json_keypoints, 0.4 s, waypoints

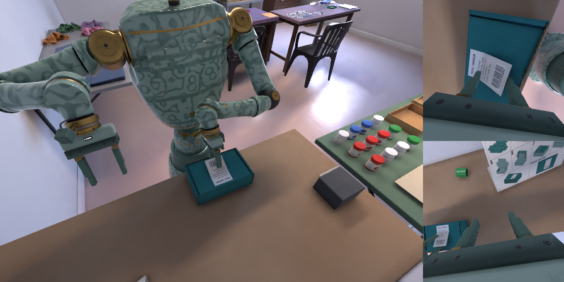R 407 -345 312, 48 0 -88, -1 -100 0, 64. L 355 -10 110, 34 -1 -94, -94 7 -34, 55. Base. Camera 778 -225 723, -62 29 -72, 45 89 -2
{"right": {"points": [349.8, -345.2, 417.7, 407.6, -303.3, 312.6, 407.2, -387.1, 312.3]}, "left": {"points": [314.9, -8.4, 222.7, 320.2, -7.3, 97.2, 390.2, -12.2, 122.2]}, "base": [0.0, 0.0, 0.000]}

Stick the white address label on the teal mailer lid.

{"right": {"points": [349.8, -345.1, 417.7, 407.7, -303.2, 312.6, 407.2, -387.0, 312.3]}, "left": {"points": [315.2, -8.5, 223.3, 317.0, -7.2, 96.6, 394.1, -12.6, 124.1]}, "base": [-0.1, 0.0, 0.000]}
